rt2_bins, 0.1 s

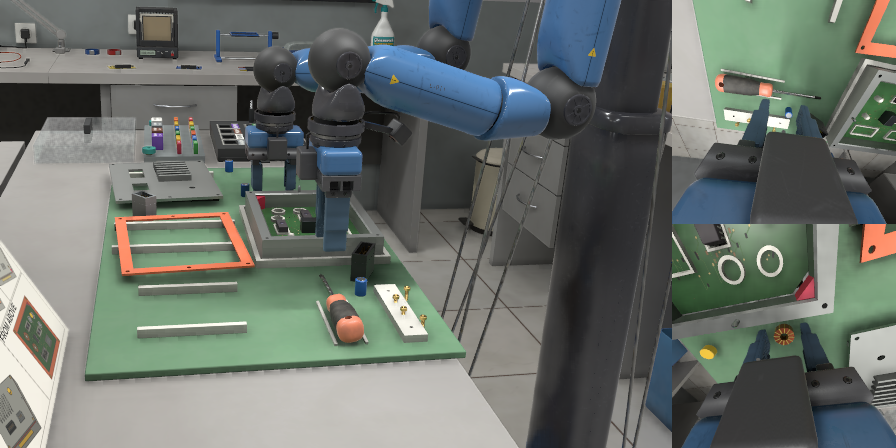R 438 -145 888, 0 0 -100, 100 0 0, 46. L 420 257 967, 0 0 -100, 0 -100 0, 41. Base. Camera 637 1238 1342, -21 -92 -34, -98 20 5

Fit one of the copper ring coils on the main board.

0 128 128 128 128 128 128 131 128 128 128 128 128 128 145 128 128 128
